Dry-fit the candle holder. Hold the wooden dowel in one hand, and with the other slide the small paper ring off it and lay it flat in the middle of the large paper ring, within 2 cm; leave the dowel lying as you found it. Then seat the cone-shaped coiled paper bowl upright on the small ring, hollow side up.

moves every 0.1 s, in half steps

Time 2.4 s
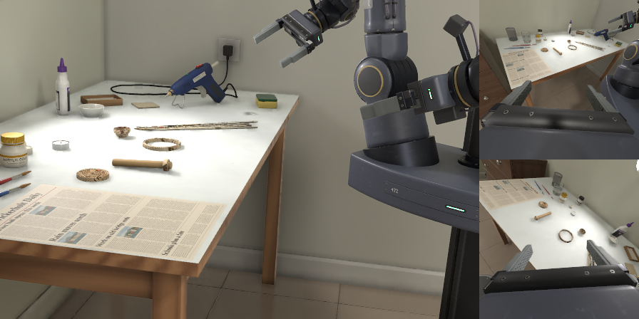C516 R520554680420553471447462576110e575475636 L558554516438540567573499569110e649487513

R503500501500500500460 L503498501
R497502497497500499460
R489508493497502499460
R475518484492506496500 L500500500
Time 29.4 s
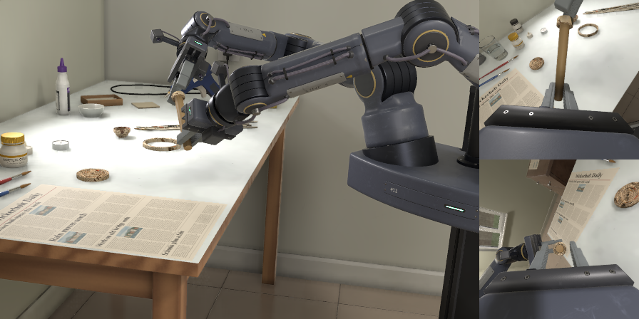C516 R468570607484550415461576552042e541556700 L475590586447559561584528546015e578526541

R505506490
hold
hold
R503496501498500501460
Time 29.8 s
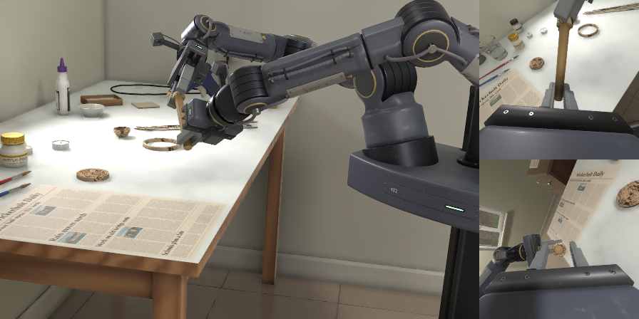C516 R469571605484550415461576552042e540556700 L475590587447559561584528546015e578526541

R503496501498500501460
R503498501500500500460
R502498499500500500466
hold
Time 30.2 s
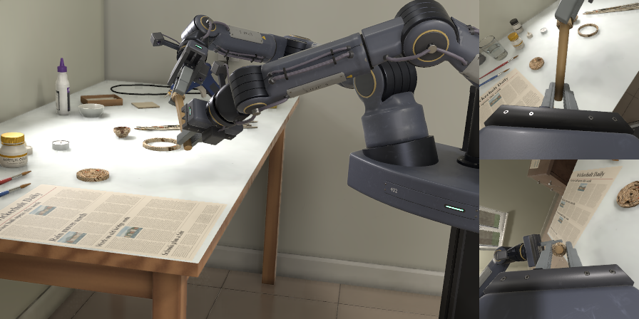C516 R469571605484550415460576552027e540557700 L475590587447559561584528546015e578526541

hold
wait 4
R500494506504510488500
R499488513506520476500
R496484518509524471500
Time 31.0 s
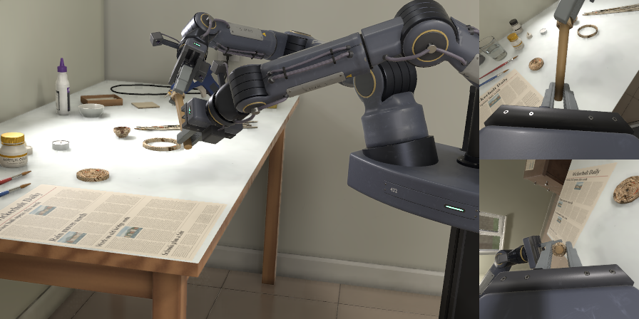C516 R468570606484553417469578555027e541553700 L475589587448559562585527546015e578526541

R495484521507524474500
R496484518502508493500
R497486516495490517500
R497488514493480528500
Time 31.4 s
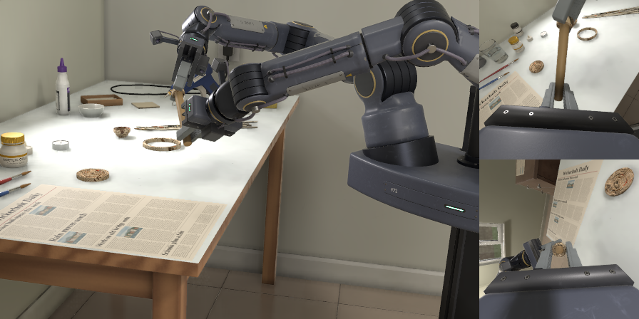C516 R468569607483556419480578558027e541549700 L474588588447558562584528546015e578525541

R496486512492478531500
R498486511491476533500
R499486513491476533500
R497486514491478533500
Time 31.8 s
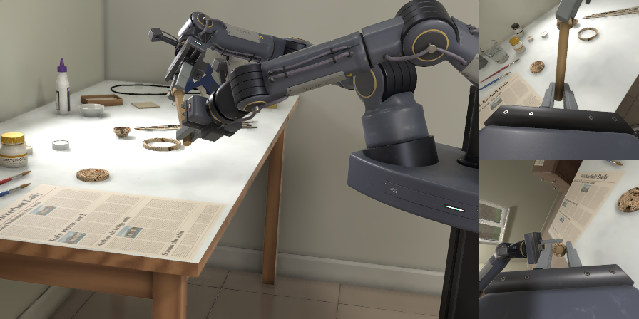C516 R468569608487549414455575549027e540559700 L474588588446557562584529547015e578525541

R497484514491480529500
R497486514497496510500
R497486516502514489500
R495486517506526476500
